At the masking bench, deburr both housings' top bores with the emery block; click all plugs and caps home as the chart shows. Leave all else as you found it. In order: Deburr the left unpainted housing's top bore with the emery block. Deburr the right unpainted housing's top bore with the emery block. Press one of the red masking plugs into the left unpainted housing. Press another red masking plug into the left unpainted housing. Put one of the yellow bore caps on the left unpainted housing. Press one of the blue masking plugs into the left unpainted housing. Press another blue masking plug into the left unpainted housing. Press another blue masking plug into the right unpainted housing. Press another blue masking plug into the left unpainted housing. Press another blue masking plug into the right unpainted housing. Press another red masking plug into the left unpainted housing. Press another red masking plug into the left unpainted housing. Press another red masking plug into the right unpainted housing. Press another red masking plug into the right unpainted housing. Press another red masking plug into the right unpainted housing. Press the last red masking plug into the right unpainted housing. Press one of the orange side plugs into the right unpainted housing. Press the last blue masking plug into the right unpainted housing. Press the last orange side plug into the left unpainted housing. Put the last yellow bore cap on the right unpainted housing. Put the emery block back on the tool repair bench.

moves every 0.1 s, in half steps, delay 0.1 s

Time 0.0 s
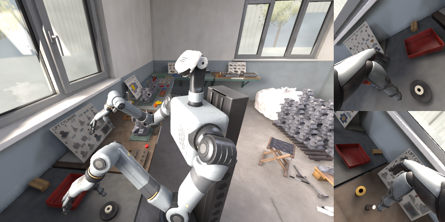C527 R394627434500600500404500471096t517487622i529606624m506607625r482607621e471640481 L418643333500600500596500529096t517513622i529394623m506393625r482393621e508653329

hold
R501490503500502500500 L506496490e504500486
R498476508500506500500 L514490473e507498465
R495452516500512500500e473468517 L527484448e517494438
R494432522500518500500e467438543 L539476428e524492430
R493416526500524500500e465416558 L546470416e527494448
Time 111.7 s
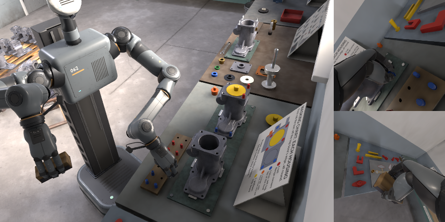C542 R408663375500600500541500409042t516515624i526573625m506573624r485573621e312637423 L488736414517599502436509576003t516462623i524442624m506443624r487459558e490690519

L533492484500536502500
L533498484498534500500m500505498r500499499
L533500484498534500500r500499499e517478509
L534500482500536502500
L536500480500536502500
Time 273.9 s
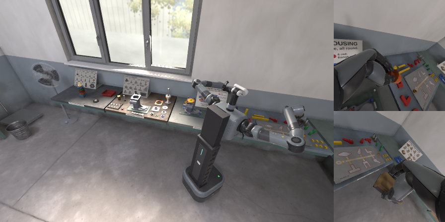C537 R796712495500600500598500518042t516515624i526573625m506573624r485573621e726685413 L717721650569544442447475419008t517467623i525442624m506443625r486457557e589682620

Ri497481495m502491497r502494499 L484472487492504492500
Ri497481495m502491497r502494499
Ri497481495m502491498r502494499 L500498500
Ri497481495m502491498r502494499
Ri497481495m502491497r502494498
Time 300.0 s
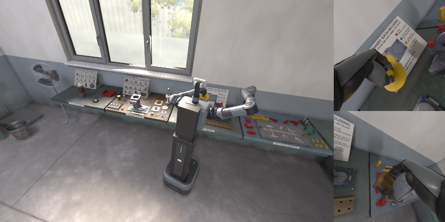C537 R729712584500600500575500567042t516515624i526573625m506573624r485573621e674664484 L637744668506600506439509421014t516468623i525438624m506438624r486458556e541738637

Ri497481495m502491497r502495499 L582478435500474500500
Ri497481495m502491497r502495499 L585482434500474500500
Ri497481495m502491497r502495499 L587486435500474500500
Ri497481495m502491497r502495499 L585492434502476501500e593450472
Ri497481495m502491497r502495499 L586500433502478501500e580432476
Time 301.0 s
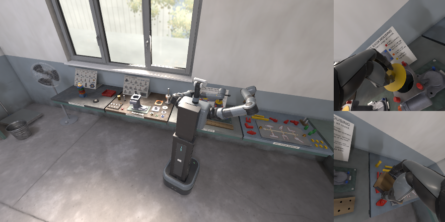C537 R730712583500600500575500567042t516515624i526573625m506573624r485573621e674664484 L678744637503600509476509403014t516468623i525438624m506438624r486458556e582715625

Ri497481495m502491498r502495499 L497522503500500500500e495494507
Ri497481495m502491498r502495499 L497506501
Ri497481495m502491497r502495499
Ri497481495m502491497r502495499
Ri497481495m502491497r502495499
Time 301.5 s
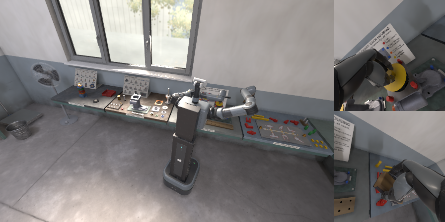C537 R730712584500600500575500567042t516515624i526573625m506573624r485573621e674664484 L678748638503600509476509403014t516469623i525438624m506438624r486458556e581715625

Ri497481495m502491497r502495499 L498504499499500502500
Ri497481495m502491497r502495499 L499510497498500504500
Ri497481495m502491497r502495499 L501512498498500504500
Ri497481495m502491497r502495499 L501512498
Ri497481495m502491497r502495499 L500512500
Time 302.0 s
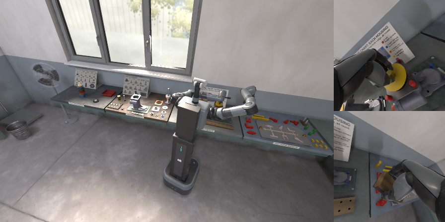C537 R730712584500600500575500567042t516515624i526573625m506573624r485573621e674664484 L678750637501600508476508403014t516469623i525438624m506438624r486458556e582715624

Ri497481495m502491497r502495499 L499514502
Ri497481495m502491497r502495499 L497516501
Ri497481495m502491497r502495499 L498516499
Ri497481495m502491498r502495499
Ri497481495m502491498r502495499
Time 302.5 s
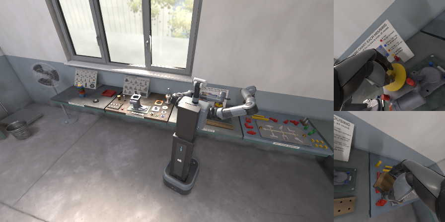C537 R730712584500600500575500567042t516515624i526573625m506573624r485573621e674664484 L678754637501600508476508403014t516469623i525438624m506438624r486458556e582717624

Ri497481495m502491497r502495499 L500502500
Ri497481495m502491497r502495499
Rt503535491i497481495m502491497r502495499 L500504500
Ri497481495m502491497r502495499 L500514500
Ri497481495m502491497r502494499 L500524500
Ri497481495m502491497r502494499 L500530500
Ri497481495m502491497r502494499 L500534500
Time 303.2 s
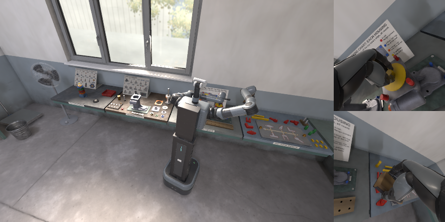C537 R729711583500600500575500567042t516515624i526573625m506573624r485573621e674664484 L678754637502600509476509403014t516468623i525438624m506438624r486458556e582718624

Ri497481495m502491497r502494499 L500536500
Ri497481495m502491497r502494499 L500532500
Ri497481495m502491497r502494498 L502518501
Ri497481495m502491497r502494498 L502504501
Ri497481495m502491497r502494498 L500498500
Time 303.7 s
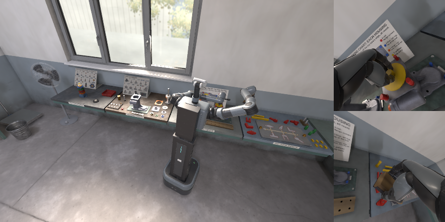C537 R729712583500600500575500567042t516514624i526573625m506573624r485573621e674664484 L678754637501600508476509403014t516468623i525437624m506437624r486458556e582718624

Ri497481495m502491498r502495499 L500492500
Ri497481495m502491498r502495499
Ri497481495m502491497r502495499
Ri497481495m502491497r502495499
Ri497481495m502491497r502495499
Ri497481495m502491497r502495499 Lt502482494i499510497m500509496
Ri497481495m502491497r502494499 L501496498t501495498i500503499m500503499
Ri497481495m502491497r502494499 L501500498t500501500i500499500m500499500
Ri497481495m502491497r502494499 Lt500501500i500498500m500499500
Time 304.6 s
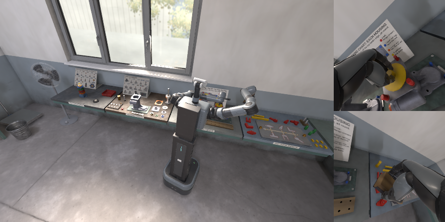C537 R730712584500600500575500567042t516515624i526573625m506573624r485573621e674664484 L678754637501600508476508403015t516469623i525437624m506437625r486458556e582718624

Ri497481495m502491497r502494499 Lt500501500i500498500m500498500
Ri497481495m502491497r502494498 Lt500502500i500498500m500498500
Ri497481495m502491497r502494498 L500496500t500506500i501494500m500494500r500501502
Ri497481495m502491497r502494498 L498480499t501509500i501491500m500490499r500501505
Ri497481495m502491498r502495499 L493466501i501493500m500492499r500502506e496476509
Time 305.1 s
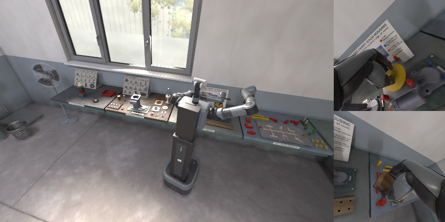C537 R730712584500600500575500567042t516514624i526573625m506573624r485572620e674664484 L678752637501600508476508403030t516476624i526430625m506429625r487459559e582717624

Ri497481495m502491498r502495499 L472466510m500496500r500501506e477464529
Ri497481495m502491497r502495499 L447470521r500501505e451456548
Ri497481495m502491497r502495499 L422470529497502501500m500501500e429466559
Ri497481495m502491497r502495499 L404468535497504501500m500501500r500500502e411480560
Ri497481495m502491497r502495499 L397466536497504501500e401494553
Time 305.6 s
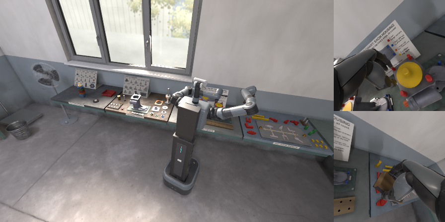C537 R730712584500600500575500567042t516515624i526573625m506573624r485573621e674664484 L666744642501600507475508404038t517480623i526426625m506426625r487460566e572709633

Ri497481495m502491497r502494499 L397466536497506501500e400498544
Ri497481495m502491497r502494499 L397466536497506503500e397492536
Ri497481495m502491497r502494499 L399466537497506503500
Ri497481495m502491497r502494499 L399466537497508503500
Ri497481495m502491497r502494498 L396464538497508503500
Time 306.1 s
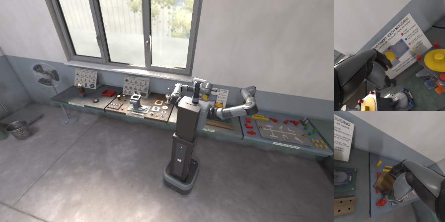C537 R730712584500600500575500567042t516515624i526573625m506573624r485573621e674664484 L638735651502600506469506405038t517480623i526426625m506426625r487460566e545707645

Ri497481495m502491497r502494498 L395466537497508501500
Ri497481495m502491497r502494498 L397466536497508501500e389484494
Ri497481495m502491498r502495499 L399466537497508503500
Ri497481495m502491498r502495499 L397466536497508503500
Ri497481495m502491497r502495499 L398468534497508501500
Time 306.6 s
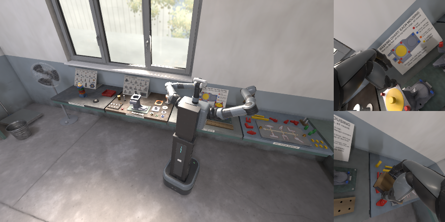C537 R730712584500600500575500567042t516515624i526573625m506573624r485573620e674664484 L610726661501600503462503408038t517480623i526426625m506426625r487460566e515704644

Ri497481495m502491497r502495499 L400466535497506501500
Ri497481495m502491497r502495499 L399466537497506501500
Ri497481495m502491497r502495499 L399466537497508501500
Ri497481495m502491497r502495499 L400466535497506501500
Ri497481495m502491497r502494499 L408468532497504501500
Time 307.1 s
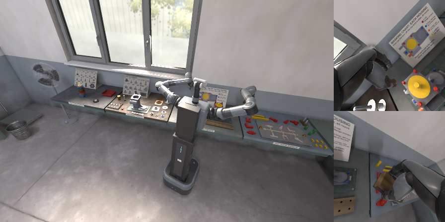C537 R729712584500600500575500567042t516515624i526573625m506573624r485573621e674664484 L580716671501600501455501411038t517480623i526426625m506426625r487460566e484695627

Ri497481495m502491497r502494499 L428474526497504501500
Ri497481495m502491497r502494499 L450482520
Ri497481495m502491497r502494499 L476492509
Ri497481495m502491497r502494498 L494498504
Ri497481495m502491497r502494498
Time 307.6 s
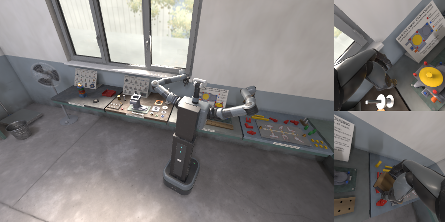C537 R730712584500600500575500567042t516514624i526573625m506573624r485573621e674664484 L569712675500600500453500412038t517480623i526426625m506426625r487460566e477688617

Ri497481495m502491498r502494499
Ri497481495m502491498r502495499 L498500499
Ri497481495m502491497r502495499
Ri497481495m502491497r502494499 B500500502
Ri497481495m502491497r502494499 B500500506
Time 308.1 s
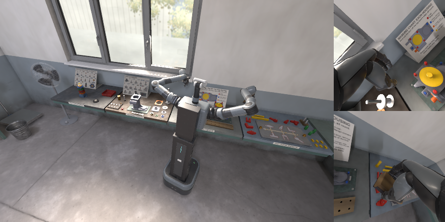C537 R729712584500600500575500567042t516515624i526573625m506573624r485573621e674664484 L569712675500600500453500412038t517480623i526426625m506426625r487460566e477688617

Ri497481495m502491497r502494498 B500500513
Ri497481495m502491497r502494498 B500500520
Ri497481495m502491497r502494498 B500500526
R497498501i497481495m502491497r502495499 L497500501 B500500531
R499498502i497481495m502491498r502495499 B500500537
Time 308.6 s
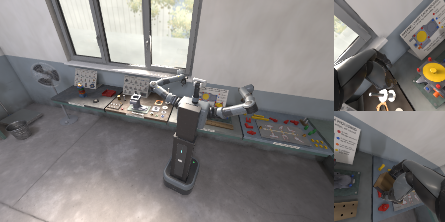C537 R726712594500600500570500571042t516514624i526573625m506573624r485573620e676664489 L559712675500600500459500409038t517480623i526426625m506426625r487460566e472688613

R499500502i497481495m502491498r502495499 L498500499 B500500542
Ri497481495m502491497r502495499 B500500548
Ri497481495m502491497r502495499 B500500552
R497498501i497481495m502491497r502495499 B500500557
Ri497481495m502491497r502494499 L496500498 B500500562
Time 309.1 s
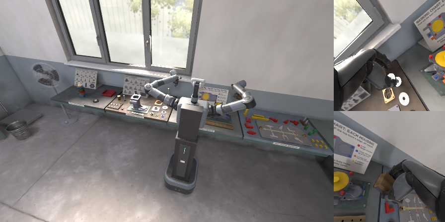C537 R710712623500600500555500584042t516515624i526573625m506573624r485573621e682664513 L531712670500600500478500403038t517480623i526426625m506426625r487460566e457688590

Ri497481495m502491497r502494499 B500500566
Ri497481495m502491497r502494499 B500500570
R498498499i497481495m502491497r502494499 B500500574
R498498499500498500500i497481495m502491497r502494498 B500500578
Ri497481495m502491497r502494498 L498500499 B500500580
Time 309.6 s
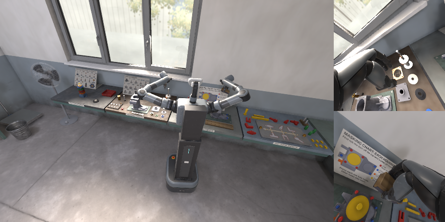C537 R683712654500600500534500594042t516515624i526573625m506573624r485573621e683664536 L498712657500600500501500400038t517480623i526426625m506426625r487460566e446688565

Ri497481495m502491497r502494498 B500500581
Ri497481495m502491498r502495499 B500500584
Ri497481495m502491498r502495499 B500500586
Ri497481495m502491497r502495499 B500500586
Ri497481495m502491497r502495499 B500500586
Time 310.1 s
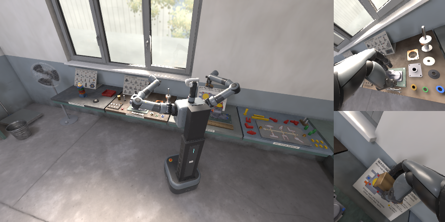C537 R634712685500600500499500600042t516515624i526573625m506573624r485573621e672664577 L459712625500600500535500406038t517480623i526426625m506426625r487460566e441687518

Ri497481495m502491497r502495499 B500500587
Ri497481495m502491497r502495499 B500500586
Ri497481495m502491497r502494499 B500500585
Ri497481495m502491497r502494499 B500500585
Ri497481495m502491497r502494499 B500500583
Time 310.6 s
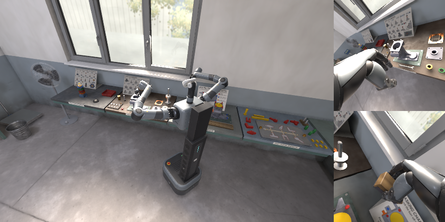C537 R581712697500600500468500595042t516515624i526573625m506573624r485573621e651664607 L433712585500600500563500422038t517480623i526426625m506426625r487460566e451687477

Ri497481495m502491497r502494499 B500500580
Ri497481495m502491497r502494498 B500500577
Ri497481495m502491497r502494498 B500500574
Ri497481495m502491497r502494498 B500500571
Ri497481495m502491498r502495499 B500500567
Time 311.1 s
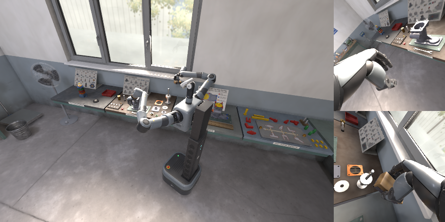C537 R532712693500600500442500581042t516514624i526573625m506573624r485572620e625664627 L422712544500600500582500443038t517480623i526426625m506426625r487460566e470687446

Ri497481495m502491498r502495499 B500500562
Ri497481495m502491497r502495499 B500500558
Ri497481495m502491497r502495499 B500500553
Ri497481495m502491497r502495499 B500500548
R502500501i497481495m502491497r502495499 L499498502 B500500543
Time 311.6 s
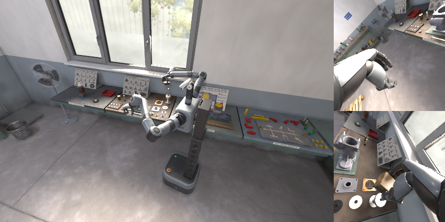C537 R498712682500600500426500567042t516515624i526573625m506573624r485573621e603664637 L422712513500600500592500462038t517480623i526426625m506426625r487460566e489687427

Ri497481495m502491497r502494499 B500500538
R502498501i497481495m502491497r502494499 B500500532
R502498501i497481495m502491497r502494499 L502500501 B500500526
R502498501500502500500i497481495m502491497r502494499 B500500519
Ri497481495m502491497r502494498 B500500513
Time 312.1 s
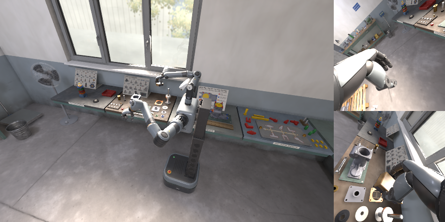C537 R481712673500600500419500559042t516515624i526573625m506573624r485573621e590664640 L425712497500600500596500472038t517480623i526426625m506426625r487460566e501688418

R504500502i497481495m502491497r502494498 L501500503 B500500507
Ri497481495m502491497r502494499
Ri497481495m502491498r502495499
Ri497481495m502491498r502495499
Ri497481495m502491497r502494499
Ri497481495m502491497r502494499
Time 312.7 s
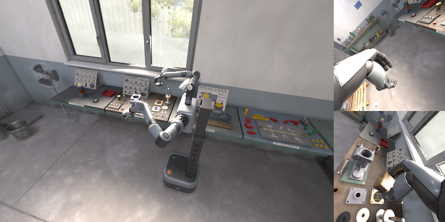C537 R480712672500600500419500558042t516515624i526573625m506573624r485573621e589664639 L425712495500600500596500474038t517480623i526426625m506426625r487460566e502688418

Ri497481495m502491497r502494498
Ri497481495m502491497r502494498
Ri497481495m502491497r502494498
Ri497481495m502491497r502495499
Ri497481495m502491497r502495499
Ri497481495m502491498r502495499
Ri497481495m502491497r502495499 B503500500
Ri497481495m502491497r502495499 B508500500
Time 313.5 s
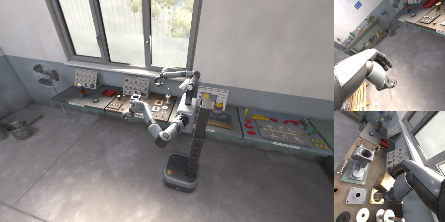C537 R480712672500600500419500558042t516515624i526573625m506573624r485573621e589664640 L425712495500600500596500474038t517480623i526426625m506426625r487460566e501688418

Ri497481495m502491497r502495499 B512500500
Ri497481495m502491497r502495499 B516500500
Ri497481495m502491497r502494499 B520500500
Ri497481495m502491497r502494499 B524500500
Ri497481495m502491497r502494499 B528500500
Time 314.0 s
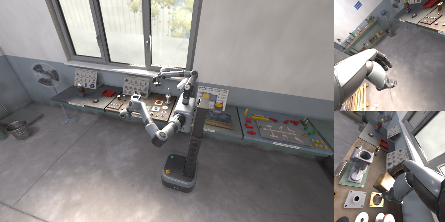C537 R472712674500600500419500558042t516515624i526573625m506573624r485573621e580664642 L417712498500600500596500474038t517480623i526426625m506426625r487460566e492688420

Ri497481495m502491497r502494499 B532500500
Ri497481495m502491498r502494498 B535500500
Ri497481495m502491498r502494498 B539500500
Ri497481495m502491497r502494498 B543500500
Ri497481495m502491497r502495499 B546500500
